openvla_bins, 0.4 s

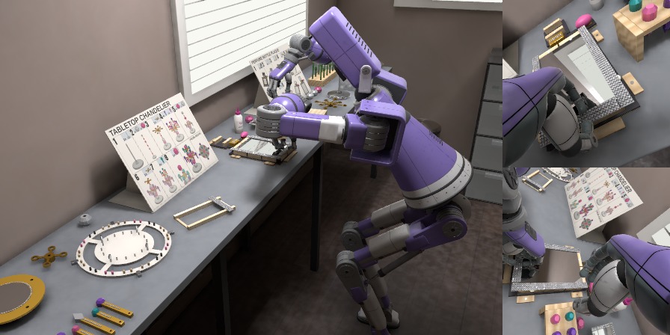R 121 -292 1976, 3 89 45, -87 25 -43, 35, tips 15 22 125, 23 71 125, 6 72 126, -10 40 66. L 138 -65 1926, 24 87 43, 88 0 -48, 6, tips 17 -31 106, 18 -59 107, 7 -44 67, -10 -41 60. Base. Camera 827, -3 -89 -45

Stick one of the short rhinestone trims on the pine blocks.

128 128 128 128 128 128 92 128 128 128 128 128 128 128 128 128 128 128 128 128 128 128 128 128 128 16 128 130 129 128 126 128 128 128 128 128 128 128 128 128 128
